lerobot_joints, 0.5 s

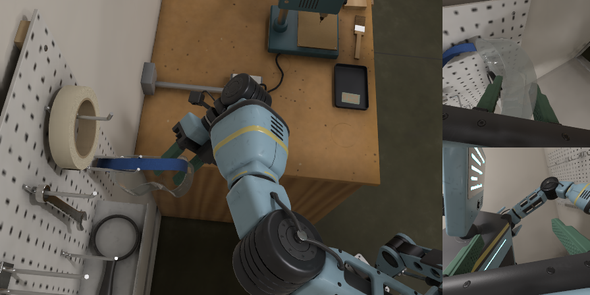R joints 86 18 -13 103 -50 85 -11, 357 -83 1372, -45 89 -7, 89 44 -15, 110. L joints 132 30 -129 82 -111 108 11, 577 414 1092, 3 86 -51, -50 -43 -75, 44. Torso joints 464. Camera 337 524 1872, 26 -27 -93, -64 -77 4
{"right_j1.pos": 86.3, "right_j2.pos": 18.1, "right_j3.pos": -13.1, "right_j4.pos": 103.5, "right_j5.pos": -49.9, "right_j6.pos": 85.2, "right_j7.pos": -10.7, "right_grip.pos": 100, "left_j1.pos": 132.0, "left_j2.pos": 30.2, "left_j3.pos": -128.7, "left_j4.pos": 81.7, "left_j5.pos": -110.5, "left_j6.pos": 107.5, "left_j7.pos": 10.8, "left_grip.pos": 40, "t1.pos": 464.3}

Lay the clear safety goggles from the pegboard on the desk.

{"right_j1.pos": 86.2, "right_j2.pos": 18.1, "right_j3.pos": -13.1, "right_j4.pos": 103.5, "right_j5.pos": -49.9, "right_j6.pos": 85.2, "right_j7.pos": -10.7, "right_grip.pos": 100, "left_j1.pos": 133.0, "left_j2.pos": 30.8, "left_j3.pos": -128.4, "left_j4.pos": 83.5, "left_j5.pos": -108.6, "left_j6.pos": 109.8, "left_j7.pos": 9.5, "left_grip.pos": 31, "t1.pos": 464.7}
